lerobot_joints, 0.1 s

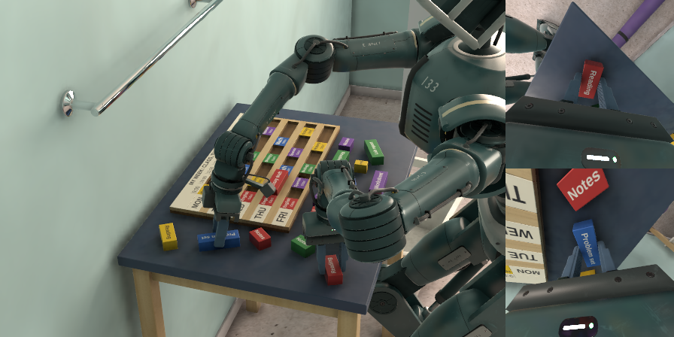R joints 93 -12 -114 54 -83 64 -129, 535 115 25, 19 6 -98, -28 96 0, 29. L joints 97 56 -117 137 77 -73 5, 295 196 24, 0 0 -100, 97 23 0, 29. Torso joints 275. Base. Camera 289 1384 983, 11 -84 -52, -99 -11 -3
{"right_j1.pos": 92.5, "right_j2.pos": -12.1, "right_j3.pos": -113.5, "right_j4.pos": 54.4, "right_j5.pos": -82.6, "right_j6.pos": 64.4, "right_j7.pos": -129.3, "right_grip.pos": 26, "left_j1.pos": 96.7, "left_j2.pos": 56.3, "left_j3.pos": -116.5, "left_j4.pos": 137.3, "left_j5.pos": 77.0, "left_j6.pos": -73.0, "left_j7.pos": 5.2, "left_grip.pos": 26, "t1.pos": 275.3, "forward.pos": 0.0, "left.pos": 0.0, "turn_left.pos": 0.0}

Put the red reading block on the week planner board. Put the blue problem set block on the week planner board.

{"right_j1.pos": 92.9, "right_j2.pos": -12.0, "right_j3.pos": -113.3, "right_j4.pos": 54.7, "right_j5.pos": -82.5, "right_j6.pos": 64.6, "right_j7.pos": -129.2, "right_grip.pos": 15, "left_j1.pos": 97.1, "left_j2.pos": 56.4, "left_j3.pos": -116.2, "left_j4.pos": 137.5, "left_j5.pos": 77.6, "left_j6.pos": -73.4, "left_j7.pos": 5.1, "left_grip.pos": 15, "t1.pos": 275.4, "forward.pos": -0.2, "left.pos": -0.1, "turn_left.pos": 0.0}
